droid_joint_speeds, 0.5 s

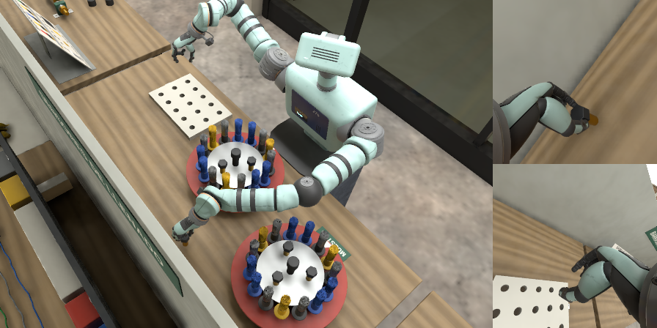R joints 114 119 -68 126 131 -119 103, 370 -421 312, 0 0 -100, 83 -55 0, 22, tips 13 15 104, 13 63 105, 5 36 62. L joints 98 30 -86 53 92 -59 57, 710 58 62, 0 0 -100, -98 19 0, 13, tips 13 -21 104, 13 -58 105, 5 -37 55. Torso joints 208. Base. Camera 973 623 1291, -40 -44 -80, -78 63 4

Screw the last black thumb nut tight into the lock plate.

[0.00, 0.00, 0.00, 0.00, -0.01, 0.01, 0.00, 0.72, 0.000, 0.000, 0.000, 0.000, 0.000, 0.000, 0.000, 0.000, 0.000, 0.31, 0.13, 0.11, 0.08, 0.35, -0.38, -0.04, 1.00, 0.000, 0.000, 0.000, 0.000, 0.000, 0.000, 0.000, -0.002, -0.002, 0.001, 0.000, 0.000, 0.000]
